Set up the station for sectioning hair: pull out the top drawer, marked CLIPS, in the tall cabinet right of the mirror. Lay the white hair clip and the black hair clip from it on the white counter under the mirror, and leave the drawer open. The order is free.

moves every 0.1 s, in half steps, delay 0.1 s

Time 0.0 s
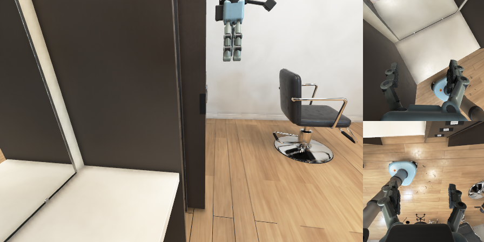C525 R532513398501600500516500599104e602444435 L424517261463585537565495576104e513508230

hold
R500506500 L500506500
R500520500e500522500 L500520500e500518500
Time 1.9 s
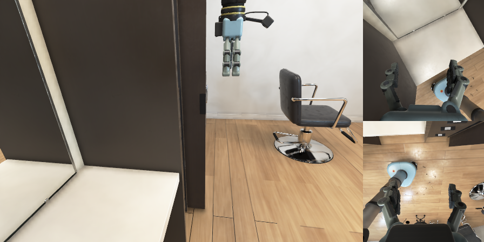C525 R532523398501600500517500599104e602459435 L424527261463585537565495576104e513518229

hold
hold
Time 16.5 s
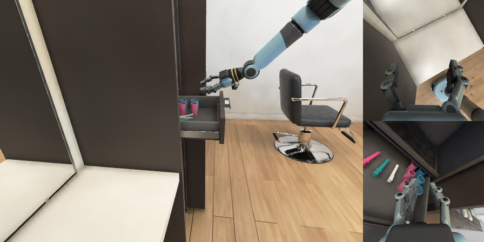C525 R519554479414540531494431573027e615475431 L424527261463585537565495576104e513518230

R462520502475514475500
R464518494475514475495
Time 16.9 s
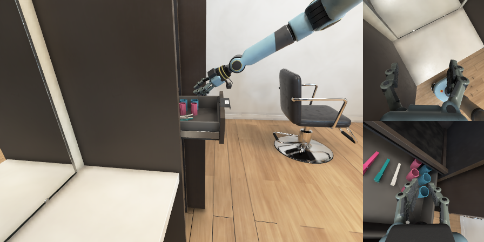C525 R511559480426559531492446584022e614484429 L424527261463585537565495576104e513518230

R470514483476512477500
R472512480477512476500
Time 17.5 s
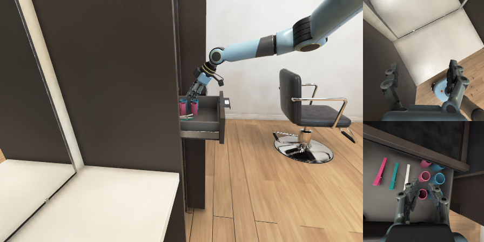C525 R503563475448582523495470595021e601500424 L424527261463585537565495576104e513518230

R489514475480516475500
R490514474482514476500
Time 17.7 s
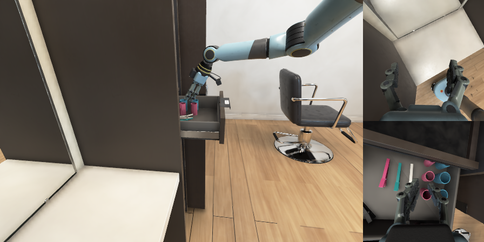C525 R502565473456588519498478598021e594504422 L424527261463585537565495576104e513518230

R491510474484512479500
R495506476487510483500
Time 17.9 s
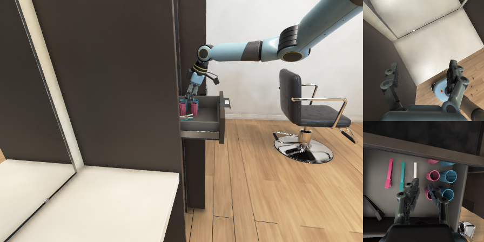C525 R501566470465592515501485599021e587507420 L424527261463585537565495576104e513518230

R496504482491506488500
R498502487495504493500
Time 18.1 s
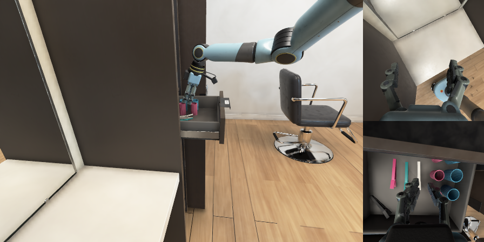C525 R500567468471595511504490599021e583508418 L424527261463585537565495576104e513518230

R498500495
hold
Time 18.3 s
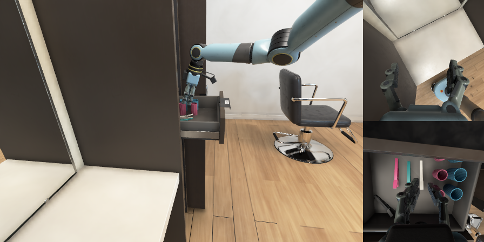C525 R499567467474596509506492599021e580508417 L424527261463585537565495576104e513518230

hold
hold
hold
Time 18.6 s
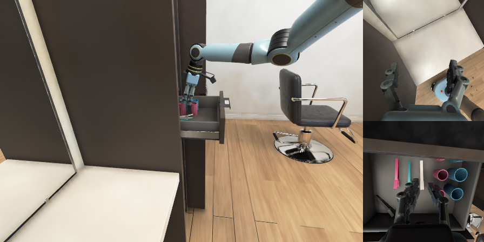C525 R499567467474596510506492599021e580508417 L424527261463585537565495576104e513518230

R503516499500502500500
R503534499
R503552499503504499500
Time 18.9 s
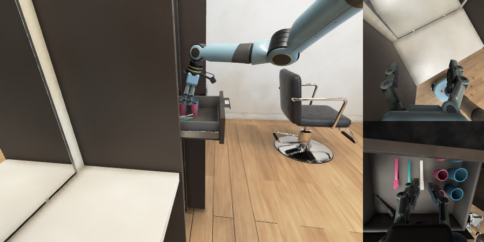C525 R499568467474596510506492599021e580509417 L424527261463585537565495576104e513518230

R500558500
R501558498503502499500
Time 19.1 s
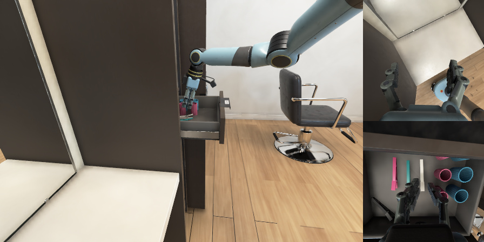C525 R500573467475596510507491599021e579510415 L424527261463585537565495576104e513518230

R501552498
R501538498
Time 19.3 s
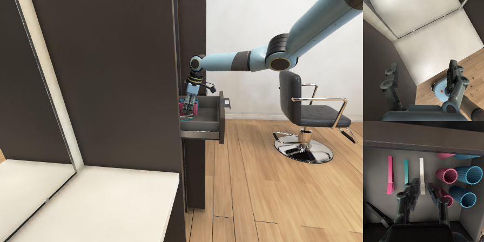C525 R500580466475596511508491599021e577512413 L424527261463585537565495576104e513518230

R503526499502502501500
R500512500
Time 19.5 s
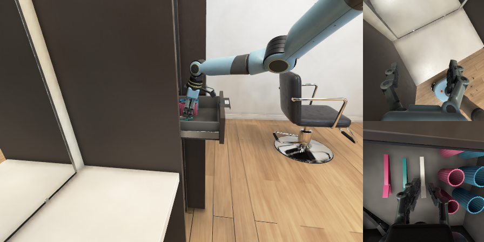C525 R500584466475596511508490599021e575513412 L424527261463585537565495576104e513518230

hold
R500500500
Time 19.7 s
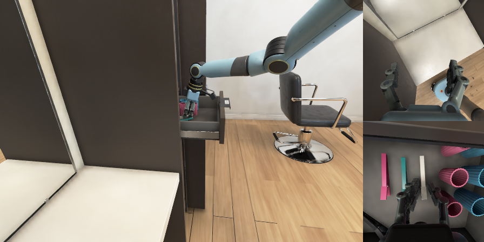C525 R500586466475596512509490599021e575514411 L424527261463585537565495576104e513518230

R502500501500500500478
hold
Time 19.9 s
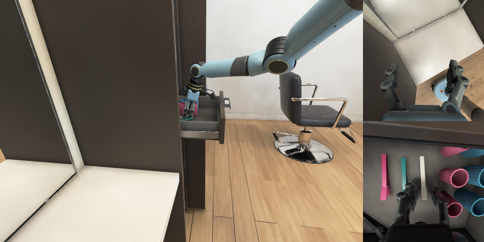C525 R500586466475596512509490599021e575514411 L424527261463585537565495576104e513518230

hold
hold
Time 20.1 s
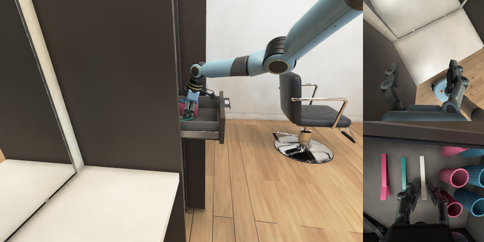C525 R500586466475596512509490599013e575514411 L424527261463585537565495576104e513518230

hold
hold
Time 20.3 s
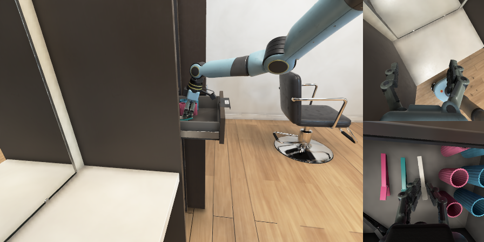C525 R500586466475596512509490599012e575514411 L424527261463585537565495576104e513518230

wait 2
R498480499503500499500
R494460499505500498500
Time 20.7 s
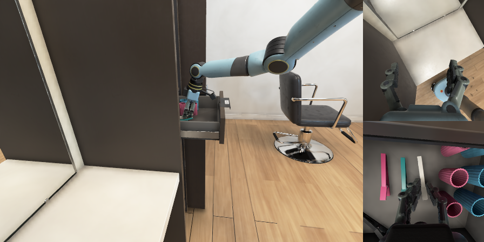C525 R500586466475596512509490599012e575514411 L424527261463585537565495576104e513518230

R493438496510500499500
R496426491510498499500
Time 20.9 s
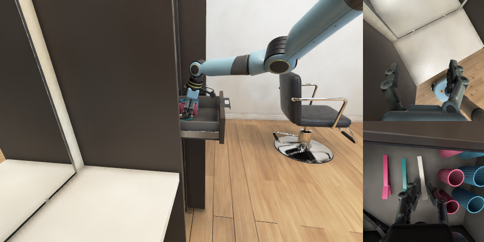C525 R499582467475596514509488599012e576514412 L424527261463585537565495576104e513518230

R508414477511496497500
R522412457512496495500
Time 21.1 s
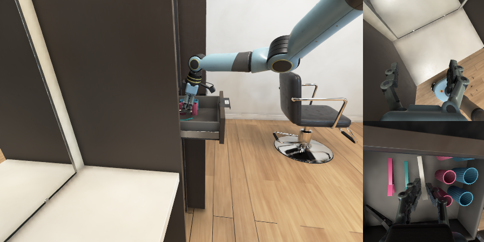C525 R499575466476595518509484598012e579513413 L424527261463585537565495576104e513518230

R535422435514494492500
R539434419514492492500
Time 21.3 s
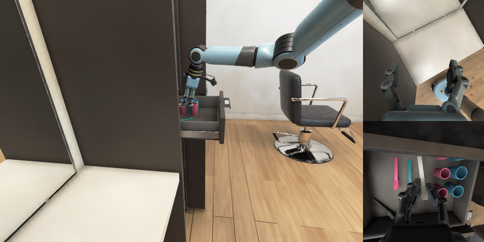C525 R500566462477595522507479598012e586511416 L424527261464585537565495576104e513518230

R539452407511490493500
R542466402508492493500
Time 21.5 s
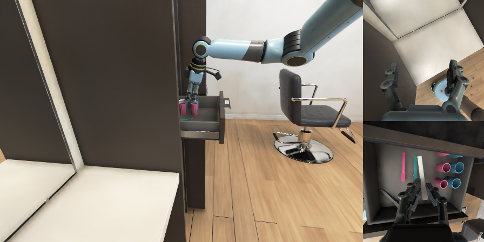C525 R504559454479594527504473596012e593509418 L424527261463585537565495576104e513518229

R544480398507492495500
R543490396506490497500
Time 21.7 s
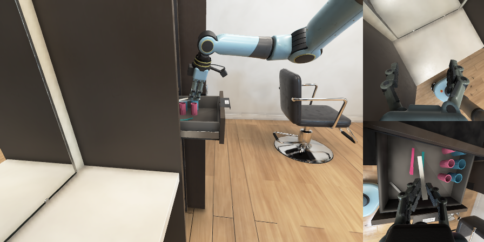C525 R508555444480593530500469595012e598507419 L424527261463585537565495576104e513518229

R539502394503488499500
R533510392501488503500
